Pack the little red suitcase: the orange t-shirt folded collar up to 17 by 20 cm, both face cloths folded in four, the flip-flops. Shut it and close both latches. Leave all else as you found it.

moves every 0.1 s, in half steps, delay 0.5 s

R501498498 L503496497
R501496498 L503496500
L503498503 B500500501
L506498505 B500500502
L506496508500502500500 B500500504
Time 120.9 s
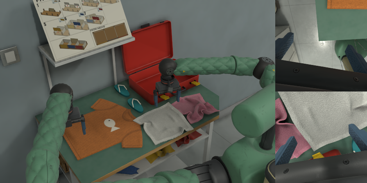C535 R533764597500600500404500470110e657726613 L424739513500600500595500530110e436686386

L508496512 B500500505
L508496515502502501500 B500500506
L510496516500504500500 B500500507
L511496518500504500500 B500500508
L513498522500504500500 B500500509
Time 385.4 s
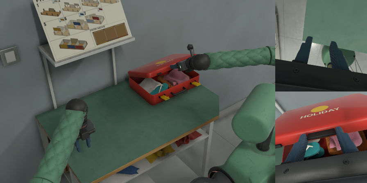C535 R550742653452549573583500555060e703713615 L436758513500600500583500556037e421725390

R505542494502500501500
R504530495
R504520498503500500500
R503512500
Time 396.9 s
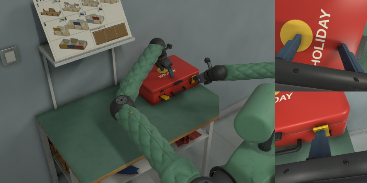C535 R578770662455558568583500555000e726727605 L539763668528594519555500417080e479726540

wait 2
R502498491e501498498
R510500472e512502492
R511504447e516506490
R503508432e505508497
R477512422e484500513
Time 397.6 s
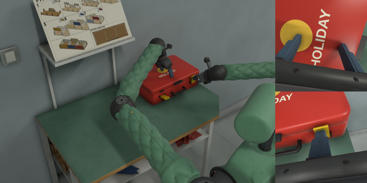C535 R577770663455558568583500555000e725727605 L539763668528594519556500417079e479726540

R451518422e453498531
R435520429e431496541
R431520433e426498544
R431520439e421500543
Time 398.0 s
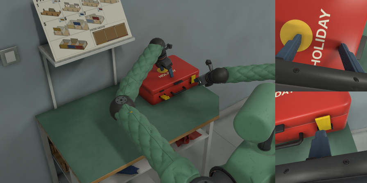C535 R579771654455558568583500555000e728727604 L539763668528594519556500417079e479726540

R429518442e411498543
R427520444e405502540
R426514445e402502538
R425514447e399502535
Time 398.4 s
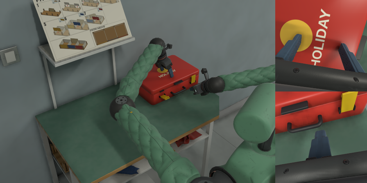C535 R569775641455557568583499555000e720727609 L539763668529594519556500417079e479726540

R427512454e403502531
R439510464e418502522
R452506473
R473500485
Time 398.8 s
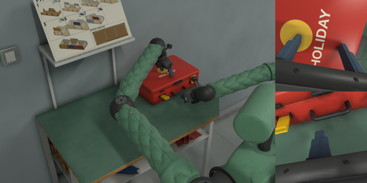C535 R554779629455558568583500555000e702726617 L539763668528594519556500417079e479726540

L507536501
hold
hold
R495498506
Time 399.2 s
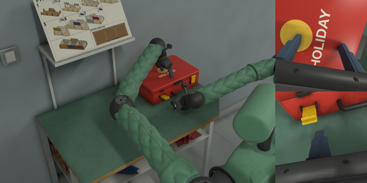C535 R541782621455558568583499555000e683726623 L539763668528594519556500417079e479726540

R490496512
R487494518
R486490520
R488484514
R492476509
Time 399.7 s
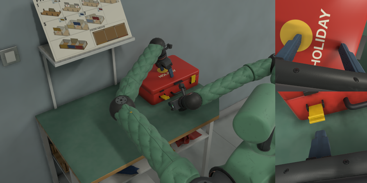C535 R538782620455558568583500555000e679726624 L539763668528594519556500417079e480726540

R495474506e500484500
R495474506
R495478506
R495478506
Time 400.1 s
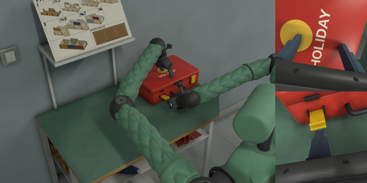C535 R536781624455558568583500555000e678726624 L539763668528594519556500417079e480726540

R492478509
R491482511
R490486512
R490488512
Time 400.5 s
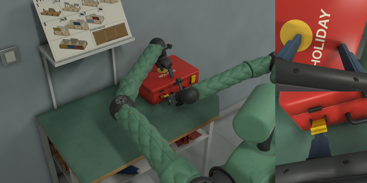C535 R535776625455558568583500555000e678723624 L539763668528594519556500417079e480726540

R491490511
R492492512
R491492511
R492494509
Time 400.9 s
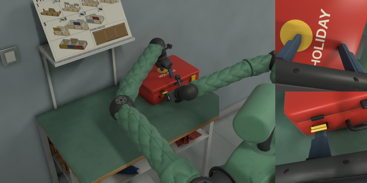C535 R533773627455558568583500555000e677721624 L539763668528594519556500417079e480726540

R492494509e492494501
R491496511
R490498512
R492498512
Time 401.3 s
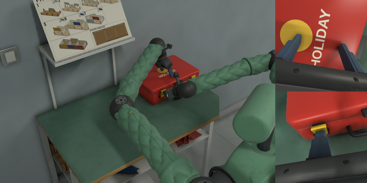C535 R532771630455558568583500555000e676721624 L539763668528594519556500417079e480726540

R492498512
hold
hold
R504496495 L507512498
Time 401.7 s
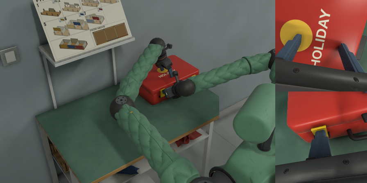C535 R531770631455558568583500555000e676719624 L539763668528594519556500417079e480726540

R518490479502500501514 L504490493500500500506e505494504
R539482457 L498468480
R558466447502500501536e546490489 L492448459501500498515
R572460456e561490484 L484444429
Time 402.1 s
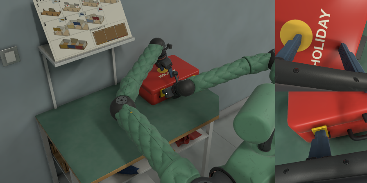C535 R531770631455558568583500556000e676719624 L539763668528594519556500417079e480726540

R579458472500500500533e579494478 L476456404500500500510
R580462489e586502473 L469472395
R579466499498500499512e591504470 L466480395
R572472501e581506469 L463486401
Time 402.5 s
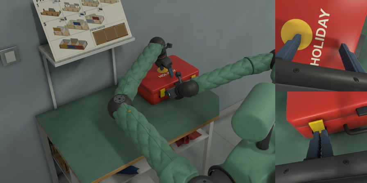C535 R538767625455558568583500555025e682718623 L538759665528594519556500417095e476722537

R567474499497500497509e570506470 L462486405
R559476498e563506472 L463486408
R559474498497500497509 L458486407498502499503
R558478499497500497500 L459488410
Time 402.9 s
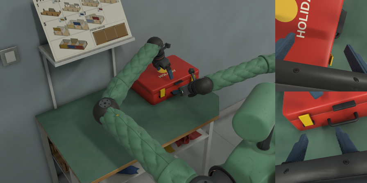C535 R552760622455558568583500556068e695717619 L534752648528594520556501417105e463720527

R556478503495500496509 L456488413498500499504e452506436
R553480503 L452488412e452506430
R547482503497500497509 L450490413e454512430
R545484506497502497500 L449494412e456512426
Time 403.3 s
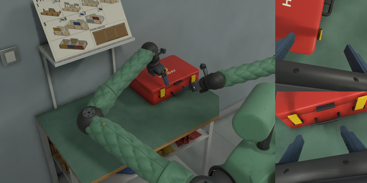C535 R568755622455560567583500556087e715717610 L525749626528594519556501417105e445719508

R542486509497502497505 L449496415e460512427
R533488507497500497500 L454496430e468512439
R523492507 L467498449e480512459
R512496505498500499500 L484498473
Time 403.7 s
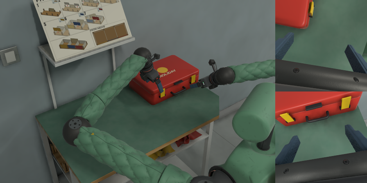C535 R578751623456562565583500556105e725719605 L517747611528594519556500417109e437719496

hold
L498498499
R498496496
hold
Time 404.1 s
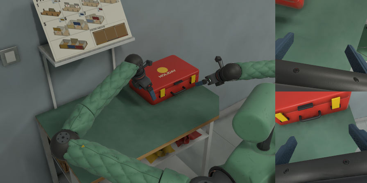C535 R586749625457564564583500556110e735721598 L507747594528594519556500417109e427721478

hold
R498496496
R498496496
hold
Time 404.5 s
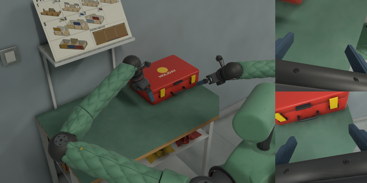C535 R586749626458565563583500556110e735721598 L506747593528594519556500417109e426721477

hold
hold
hold
hold
hold
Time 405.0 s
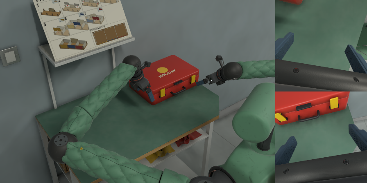C535 R586749625458565563583500556110e735721598 L506747593528594519556500417109e427721477

hold
hold
hold
hold
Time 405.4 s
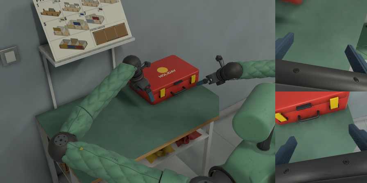C535 R586749625458565563583500556110e735721598 L506747593528594519556500417109e427721477

hold
hold
hold
hold
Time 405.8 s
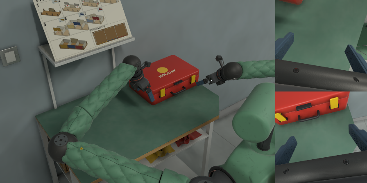C535 R586749625458565563583500556110e735721598 L506747593528594519556500417109e427721477

done
